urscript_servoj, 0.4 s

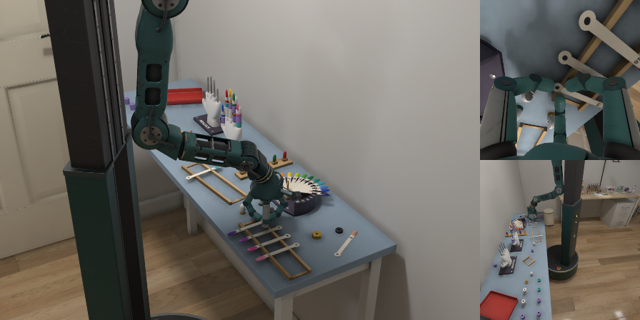R joints -18 -15 89 18 -38 151, 305 94 791, -3 -2 -100, -80 -60 4, 20, tips 0 -18 137, 16 9 136, -16 9 137. Torso joints 837. Base. Camera 444 -1397 1870, -12 85 -50, 99 13 -1
servoj([-0.3162, -0.2681, 1.5453, 0.3200, -0.6660, 2.6292])
rq_move(220)
set_thumb([0.000, -0.018, 0.137])
set_index([0.016, 0.009, 0.136])
set_middle([-0.016, 0.009, 0.137])
set_torso([0.837])
set_base([0.000, 0.000, 0.0000])

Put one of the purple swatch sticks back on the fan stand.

servoj([-0.2954, -0.2941, 1.5520, 0.3754, -0.6241, 2.5644])
set_index([0.015, 0.009, 0.136])
set_middle([-0.015, 0.009, 0.137])
set_base([0.000, 0.000, 0.0003])
